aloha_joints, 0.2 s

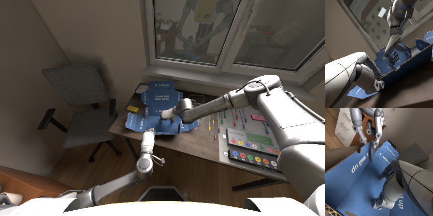R joints 74 38 -112 96 54 -10 8, 590 -27 18, 16 1 -99, 4 100 1, 41, tips 12 11 133, 15 88 135, 7 47 74, -11 44 66. L joints 4 25 -64 104 -68 -64 94, 484 65 55, 68 0 -73, -73 0 -68, 4, tips 16 -35 133, 18 -64 134, 7 -48 69, -11 -45 61. Torso joints 770. Base. Head 0 49. Camera 130 0 707, 66 0 -75, 0 -100 0
[0.065, 0.440, -1.119, 1.808, -1.193, -1.120, 1.637, 0.04, 0.016, -0.035, 0.133, 0.018, -0.064, 0.134, 0.007, -0.048, 0.069, -0.011, -0.045, 0.061, 1.283, 0.663, -1.959, 1.678, 0.943, -0.171, 0.135, 0.39, 0.012, 0.011, 0.133, 0.015, 0.088, 0.135, 0.007, 0.047, 0.074, -0.011, 0.044, 0.066, 0.770, 0.000, 0.000, 0.000, -0.001, 0.849]

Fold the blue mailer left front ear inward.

[0.042, 0.456, -1.116, 1.884, -1.182, -1.138, 1.582, 0.08, 0.015, -0.032, 0.132, 0.017, -0.068, 0.134, 0.007, -0.048, 0.068, -0.011, -0.045, 0.061, 1.274, 0.653, -1.973, 1.658, 0.953, -0.149, 0.125, 0.37, 0.012, 0.012, 0.134, 0.016, 0.087, 0.135, 0.007, 0.047, 0.076, -0.011, 0.044, 0.068, 0.770, 0.000, 0.000, 0.000, 0.001, 0.849]
